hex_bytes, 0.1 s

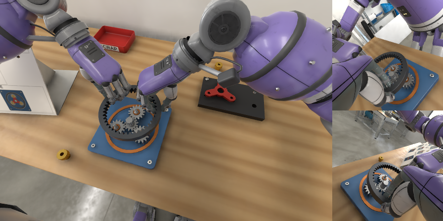R -20 323 195, -2 100 -6, -100 -2 -7, 10, tips 15 35 124, 19 58 125, 3 60 125, -13 66 121. L -146 323 230, -1 100 -6, -83 2 56, 10, tips 15 -34 124, 21 -59 126, 4 -60 125, -12 -66 121. Base. Head 15 60. Camera 420, 0 86 50, 100 0 0

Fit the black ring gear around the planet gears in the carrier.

81280D860800800800FFF8008008008008008008008008008008008008168018627F881580CFFF800800800800800800800800800800800800800800800800800
